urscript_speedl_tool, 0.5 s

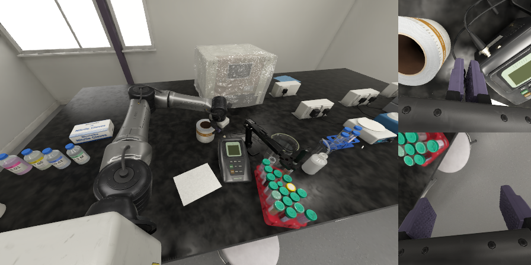R 451 307 10, -3 99 15, 85 11 -52, 94. L 112 501 549, 13 96 23, 65 9 -76, 7. Camera 643, 0 70 72, 100 0 0

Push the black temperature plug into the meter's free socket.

speedl(in_tool([0.000, 0.000, 0.000, 0.00, 0.00, 0.00]), a=5) # right
rq_move(0) # right
speedl(in_tool([0.101, -0.003, 0.032, 0.32, -0.12, -1.14]), a=5) # left
rq_move(254) # left
